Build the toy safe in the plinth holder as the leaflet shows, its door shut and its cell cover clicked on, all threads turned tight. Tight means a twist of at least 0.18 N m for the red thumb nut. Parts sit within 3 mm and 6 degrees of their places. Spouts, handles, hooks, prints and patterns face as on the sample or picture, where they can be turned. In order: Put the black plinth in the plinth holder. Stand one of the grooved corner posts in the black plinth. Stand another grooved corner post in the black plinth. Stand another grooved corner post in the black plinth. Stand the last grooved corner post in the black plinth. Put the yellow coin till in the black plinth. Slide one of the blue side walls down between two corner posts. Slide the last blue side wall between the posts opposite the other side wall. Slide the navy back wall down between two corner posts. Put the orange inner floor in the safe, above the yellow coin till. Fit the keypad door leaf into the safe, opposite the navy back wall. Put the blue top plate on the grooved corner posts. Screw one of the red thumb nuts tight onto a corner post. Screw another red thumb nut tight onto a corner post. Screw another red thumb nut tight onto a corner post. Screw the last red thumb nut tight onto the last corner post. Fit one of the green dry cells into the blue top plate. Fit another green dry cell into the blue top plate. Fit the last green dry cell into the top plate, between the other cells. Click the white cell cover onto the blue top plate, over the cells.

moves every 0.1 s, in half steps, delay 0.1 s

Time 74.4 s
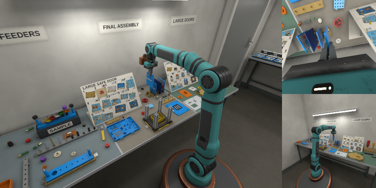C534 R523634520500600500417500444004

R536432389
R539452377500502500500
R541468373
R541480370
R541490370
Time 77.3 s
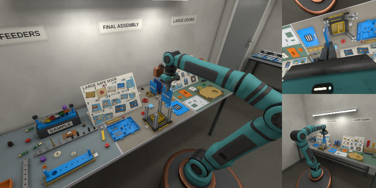C534 R547629450500600500416500445004

R501506499
R501504499
hold
hold
hold
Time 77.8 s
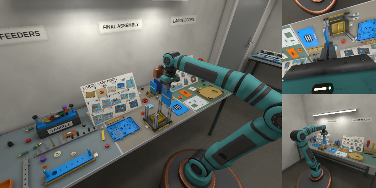C534 R546631450500600500416500445004

R501516499
R501536499
R501556499
R501566499
R501574499
R501576499
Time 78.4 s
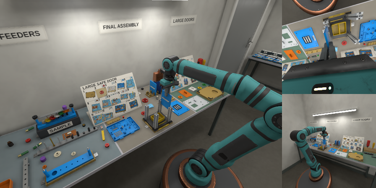C534 R546641450500600500416500445004

R503576497
R503572497
R501558499
R501544499
R501528499
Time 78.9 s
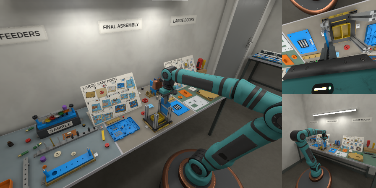C534 R547655450500600500416500445004

R501520499
R501516499
R501514499
hold
hold
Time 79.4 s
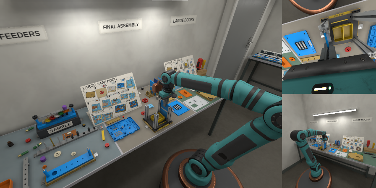C534 R546661450500600500416500445004

hold
R501500499500500500513
hold
hold
hold
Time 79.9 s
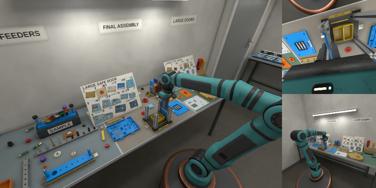C534 R546661450500600500416500445017

hold
hold
R501480499
R501460499
R501438499
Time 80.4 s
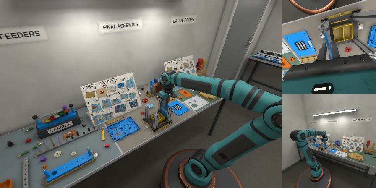C534 R546660450500600500416500445017

R500428503
R497426523
R492432552500500500505
R487446586
R482462610
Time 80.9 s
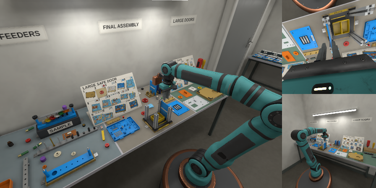C534 R545645457500600500417500445022

R479478624
R479486627
R479492630
R479494630
R479496630
